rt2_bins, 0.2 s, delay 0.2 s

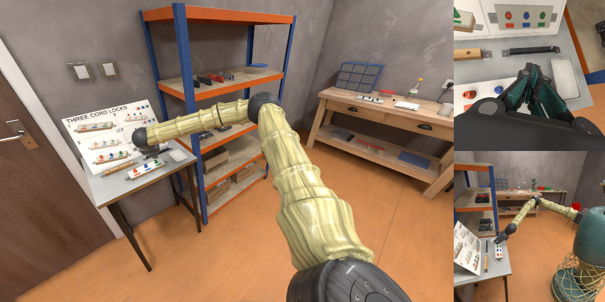R 940 -200 78, 61 -21 -76, -32 -95 0, 0. Camera 121 -55 605, 65 -50 -57, -61 -79 0

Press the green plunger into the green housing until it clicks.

0 107 141 142 128 129 128 171
